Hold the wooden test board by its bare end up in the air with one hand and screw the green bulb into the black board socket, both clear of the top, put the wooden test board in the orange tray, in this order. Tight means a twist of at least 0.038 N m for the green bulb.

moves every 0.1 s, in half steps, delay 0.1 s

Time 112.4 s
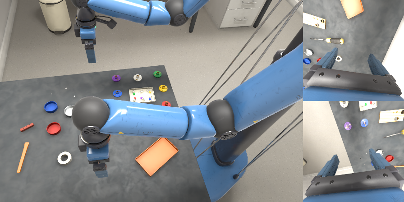C554 R454656416500600500515500401094e532612428 L477656309500600500515500401094e554616322

hold
R500506500 L500506500
R500518500e500518500 L500518500e500518500
R502532500e500536500 L500532500e500536500
R500534500e500540500 L500534500e500540500
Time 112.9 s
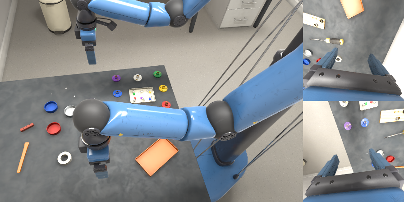C554 R454660416500600500515500401094e532616428 L478661309500600500515500401094e554620322

R500526500e500528500 L500524500e500528500
hold
hold
R502498500500500500460 L502500504500498500472
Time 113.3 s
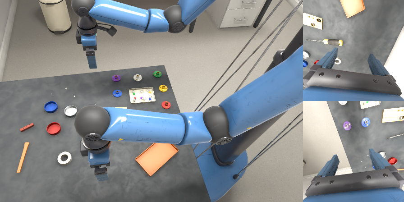C554 R454664416500600500515500401094e532619428 L477664309500600500515500401094e554623322

R504500506502496498460 L503508516498492502500
R507500514502492498460 L503512528496484502500
R509502520504490498460 L504518542496474504500
R511502524506488496460 L504520552494468504500
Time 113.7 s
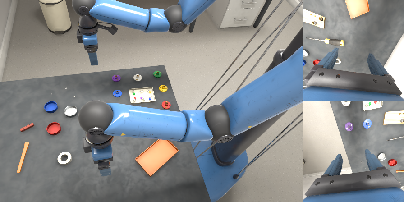C554 R455664419502600502520502402055e533620428 L478666315498600498527499404075e557625324

R511500530506486496460 L504522556494466504500
R513500531506484494500 L504522556494466506500
R515500531506484494500 L506522556494466506500
R515500531508482494500 L506524556494466504500
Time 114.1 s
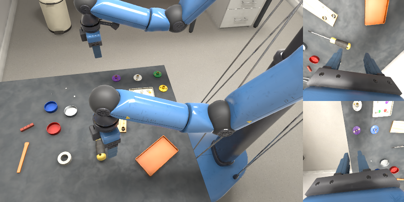C554 R458664425505600507532505405015e533621430 L479671328495600492551496414066e560627330

R515502531508482494500 L506524556494466504500
R515502533508482494500 L506522556494466506500
R515500533506482496500 L506522558494466506500
R515500531506484496500 L506522558494464504500
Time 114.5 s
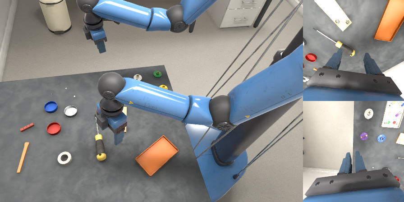C554 R462664432508599513545508411015e535622432 L480677340495599486572494431066e562628335

R515500531508484494500 L506522556494464504500
R513502533508482494500 L504522556494466506500
R513502533508482494500 L504522558496466506500
R513500533508484494500 L506522556496466504500
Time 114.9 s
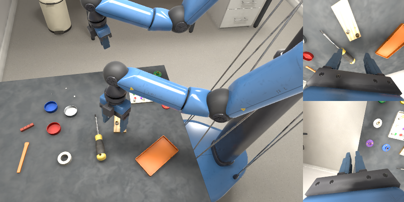C554 R465665440510598519557510418015e537623433 L482682353496598481588495453066e561626341

R513500531506484494500 L508522556494466504500
R515500531506482494500 L508522558494466506500
R515500531508484496500 L508522558494466506500
R513500527506484496500 L506520556494466506500
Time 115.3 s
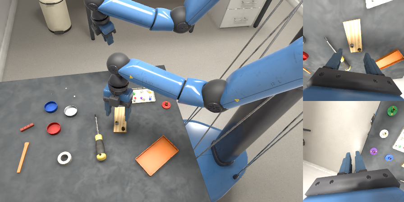C554 R468665447512596525567511427015e539625434 L483687365498597475597497478066e558623348

R509500524506486496500 L506520554494466504500
R509500520506490496500 L506518550496470504500
R507500516504492496500 L504514540498478504500
R504500510502494498500 L503510526498484502500
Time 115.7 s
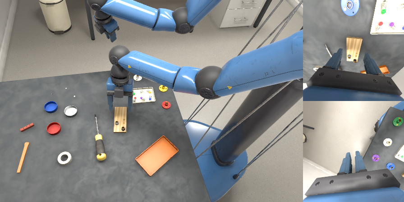C554 R470665451512595530574511433015e541625435 L485691376501596471600499500066e553618355

R504500506 L503506514498490502500
L502502506
hold
hold
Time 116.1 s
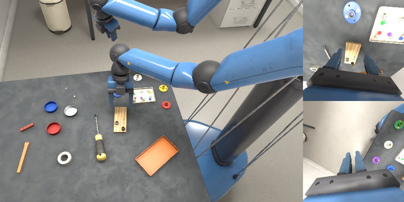C554 R470665452512595530574512434015e541626435 L485692378501595470600500505066e552617357

L498514500496498498500
L496528498490496498500
L496530500490498500500
L498528500494500500500
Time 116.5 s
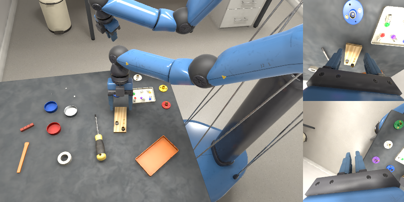C554 R470665452512595530574512434015e541626435 L484697377503594465600500506066e547612361

L498522500
L500516500
hold
hold
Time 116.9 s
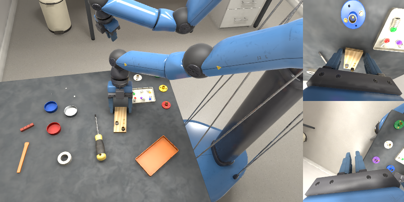C554 R470665452512595530574512434015e541626435 L484701377502593464600500506066e543607363

hold
L500500500500500500460
L500500500500500500460
L500500500500500500460
hold
L502500500500500500460
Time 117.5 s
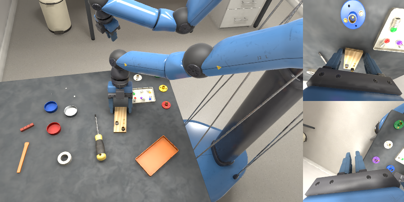C554 R470665452512595530574512434015e541626435 L484701377502593464600500506053e543607363

L502500500500500500460
L500500500500500500490
L500500500500500500490
L500500500500500500490
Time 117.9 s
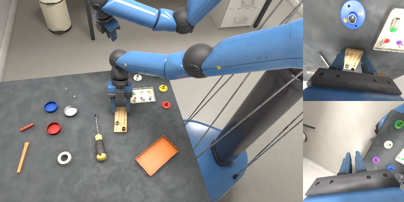C554 R470665452512595530574512434015e541626435 L484701377502593464600500506049e543607363

hold
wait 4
L500480500
L502460498
L508456492500510500500
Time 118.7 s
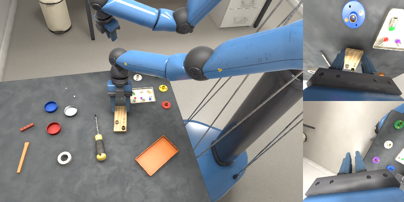C554 R470665452512595530574511434015e541626435 L484697377502594465600500506049e547612361

R502498498500498500500 L513460485498524500500
R506502492502496498500 L517468481498530500500
R509506484504494498500 L519476479500534500500
R513508475504492498500 L519484477500536500500
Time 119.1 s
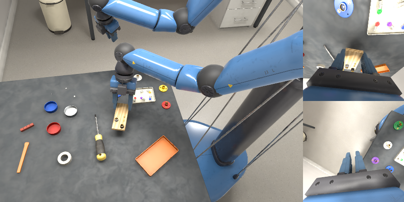C554 R471666450512594532576512436015e542626434 L487689374494594465599500485049e559622354

R515510469504490498500 L521488475498536500500
R519512463504488496500 L523490475498534500500
R520514459504486496500 L523492475498534500500
R520516457506486496500 L523494475498536498500
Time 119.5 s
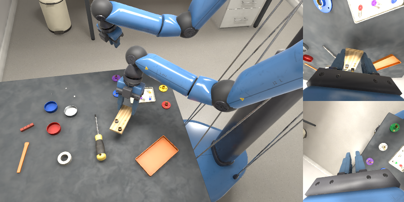C554 R475669442512593536582511444015e546628431 L492687369485593467591500459049e570629348

R522516457506486494500 L523496475500536498500
R522516455506486494500 L523496475500534500500
R520516455506484496500 L523496477500534500500
R522516455504484496500 L523496477500534500500
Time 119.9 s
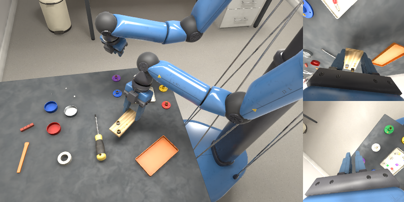C554 R479672433511590541588510454015e550629427 L497686363477593473577500436049e580634341

R522514455504486494500 L523496477500534500500
R520514455506486494500 L523494477500536500500
R520516457506486496500 L523494477500536500500
R522516457506486496500 L523496477498534500500
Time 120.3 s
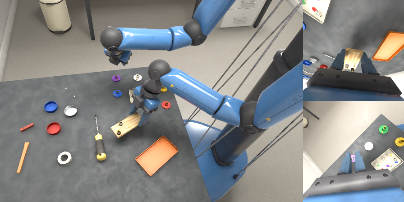C554 R484676423509588546593509465015e553630424 L502685358471594480556500417049e591636334

R522516455506486496500 L525496477498534500500
R522516455504484496500 L523496477500534500500
R522516457504484494500 L523496479500534500500
R520516457506486494500 L525494479500534500500
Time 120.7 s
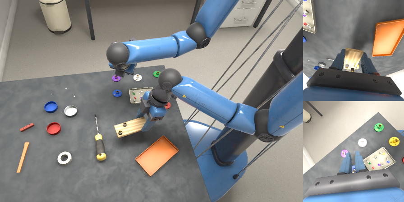C554 R489679413507586551597506476015e555631420 L507684353466593488533500406049e600637330

R520516455506486496500 L525494479500536500500
R520514455504486496500 L523496477500536500500
R520514457504486496500 L525496477500534500500
R518514459504486496500 L525496477500534500500
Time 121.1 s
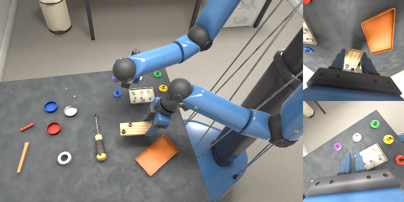C554 R493683403504583555599504487015e556630416 L513683348464593498506500400049e610637327

R517512463504488496500 L525496479500534500500
R513510467504490496500 L525496479500534500500
R511510474504492496500 L523494481500532500500
R509508482502494498500 L517496485498524500500
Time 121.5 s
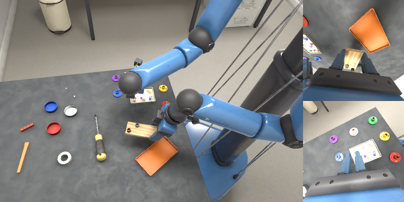C554 R496685396502581558600501495015e556629412 L518682344465593507481500402049e617636326

R507504486500496498500 L512498490498516500500
R504502492 L508498494500510500500
R502500498500498500500 L504498498
R500500500 L502500500
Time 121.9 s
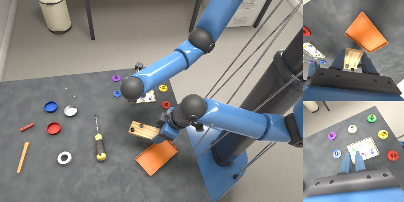C554 R497686394501581559600500498015e557629411 L520682342466593510472500404049e619635327

hold
hold
R500512512500492500500
R499524524500484500500
R499530530500480500500
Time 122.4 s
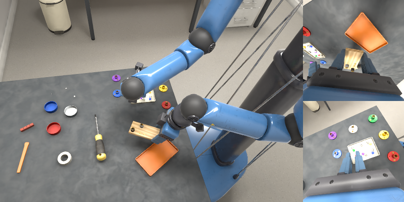C554 R497688396499581559600500502015e559630413 L520682342466593510472500404049e619635327

R499530530500480500500
R499530526500482500500
R499528520500486500500
R499522514500492500500
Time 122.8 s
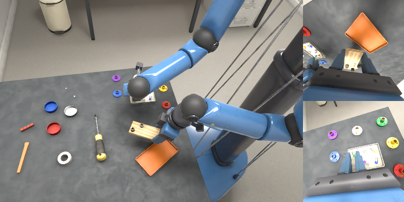C554 R497695402491581558599500516015e563632418 L520682342466593510472500404049e619635327

R500520510500496500500
R500516506
R500510502
R500504500
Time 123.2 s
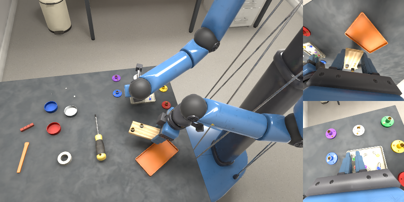C554 R497699404489581558598500519015e564633418 L520682342466593510473500404049e619635327

hold
R500500500
hold
hold
R500500500500500500497
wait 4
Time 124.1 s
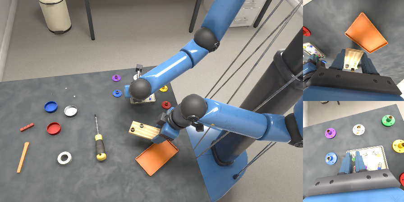C554 R497699403489581558598500519013e563633418 L520682342466593510473500404049e619635327

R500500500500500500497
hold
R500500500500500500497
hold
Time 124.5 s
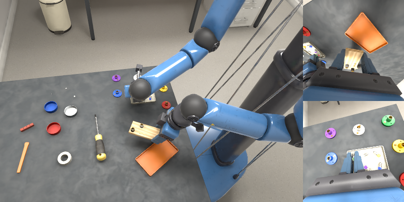C554 R497699403489581558598500519010e563633418 L520682342466593510473500404049e619635327

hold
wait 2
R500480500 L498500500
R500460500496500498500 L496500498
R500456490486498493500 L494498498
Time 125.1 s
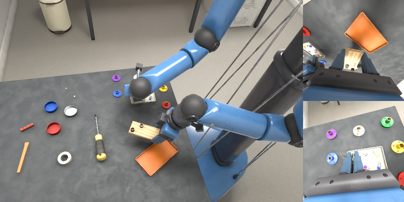C554 R496695403490582557598499519010e564633419 L520682342466593510472500404049e619635327

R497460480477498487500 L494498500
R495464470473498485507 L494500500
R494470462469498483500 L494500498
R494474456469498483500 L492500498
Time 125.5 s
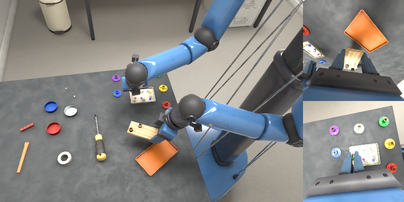C554 R496687397498592539597493521009e562633420 L518682342466593510472500404049e617636327

R494476454469498483507 L492500498
R496476454469496481500 L492500498
R496476454469496481500 L492498498
R494476454469498483500 L492498498500500502500
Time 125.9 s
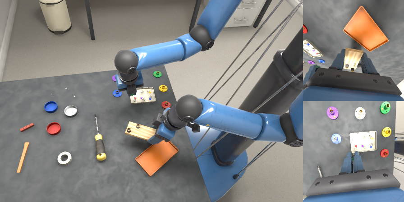C554 R495682387510598517595485527010e557631418 L516682341466593510473500404049e615636328

R494476454469498483500 L494500498
R496476454469498483500 L494500498
R496476454469498483500 L494498498
R496476454469498483500 L494500500
